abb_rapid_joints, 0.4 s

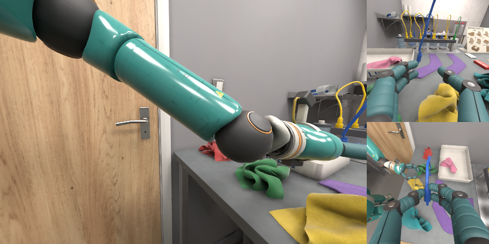R joints 121 110 -89 86 -43 82 -133, 433 -429 412, 45 54 -71, 77 -64 0, 6, tips 0 -14 144, 12 9 146, -12 11 146. L joints 103 25 -107 97 -31 -38 -134, 501 -215 165, 51 -85 -15, -86 -51 0, 39, tips 0 29 145, 12 -27 147, -12 -27 147. Torso joints 479. Base. Camera 198 22 244, 96 24 -14, 24 -97 0
T_ROB_R: MoveAbsJ [121.3,110.0,-88.8,86.2,-43.0,81.5,-132.6], vmax, fine, tool0;
T_ROB_R: g_MoveTo 6.4;
T_ROB_R: Set_thumb [0.0,-13.7,144.0];
T_ROB_R: Set_index [11.5,8.6,145.7];
T_ROB_R: Set_middle [-11.5,10.9,145.8];
T_ROB_L: MoveAbsJ [103.4,25.3,-106.9,97.2,-31.0,-38.3,-134.3], vmax, fine, tool0;
T_ROB_L: g_MoveTo 38.7;
T_ROB_L: Set_thumb [0.0,28.5,145.5];
T_ROB_L: Set_index [11.5,-27.5,146.9];
T_ROB_L: Set_middle [-11.5,-27.0,147.0];
Set_torso [479.3];
Set_base [0.0,0.0,0.0];

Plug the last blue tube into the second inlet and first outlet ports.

T_ROB_R: MoveAbsJ [122.3,108.2,-86.8,83.3,-43.5,84.5,-131.1], vmax, fine, tool0;
T_ROB_R: g_MoveTo 0.0;
T_ROB_R: Set_thumb [0.0,11.6,129.9];
T_ROB_R: Set_index [11.5,-10.9,135.9];
T_ROB_R: Set_middle [-11.5,-9.5,136.1];
T_ROB_L: MoveAbsJ [103.0,24.5,-107.1,96.3,-31.4,-37.6,-134.2], vmax, fine, tool0;
T_ROB_L: g_MoveTo 39.0;
T_ROB_L: Set_thumb [0.0,28.9,145.4];
T_ROB_L: Set_index [11.5,-27.6,146.8];
T_ROB_L: Set_middle [-11.5,-27.1,147.0];
